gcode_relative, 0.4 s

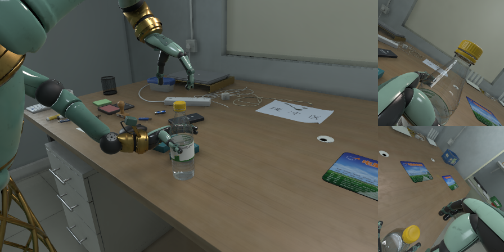R 443 -100 272, 0 0 -100, 20 -98 0, 71, tips 13 -2 104, 20 81 106, 5 81 106. L 471 -117 114, 42 -89 -17, -90 -43 0, 81, tips 13 25 95, 18 -103 95, 3 -105 96. Camera 33 -553 421, 65 65 -40, 69 -72 -4

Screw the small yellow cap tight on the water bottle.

T1 G91 G1 X-13.3 Y-3.3 Z11.4 A0.2 B-0.1 C6.5 S70.5
T2 G91 G1 X-0.5 Y0.6 Z1.1
